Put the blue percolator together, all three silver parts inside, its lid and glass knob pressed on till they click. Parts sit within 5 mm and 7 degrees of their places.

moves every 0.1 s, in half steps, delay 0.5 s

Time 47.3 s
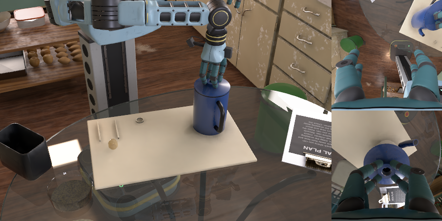C537 R537661510500600500545500589013t519485630i519514631m481517631r481481631e460604507 L569616564500600500418500443112t519566631i519434631m481434631r481566631e570587636

Rt499492501i500508500m500505500r500497500
R498498499t499492501i500509501m500506500r500496500
Rt499493501i500508501r500496500
Rt500497500i500506500
Rt500499500i500502500m500501500r500499500
Rt500501500i500499500
Rm500499500
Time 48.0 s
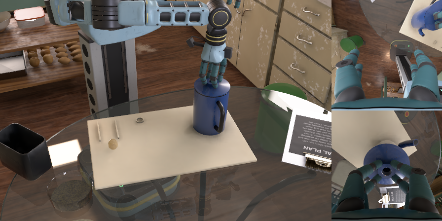C537 R537662510500600500545500589022t519480631i519518630m481520631r481480631e460604507 L569617564500600500418500443112t519566631i519434631m481434631r481566631e570587636

hold
hold
R494476500
R486456497
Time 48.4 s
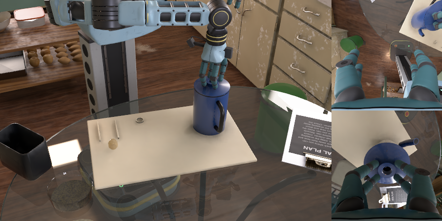C537 R537661509500600500545500589031t518476631i519524631m481524631r481477631e461604507 L569617564500600500418500443112t519566631i519434631m481434631r481566631e570587636

R460448488
R429458478
R402484466
R385508460
R377530457
R377544459
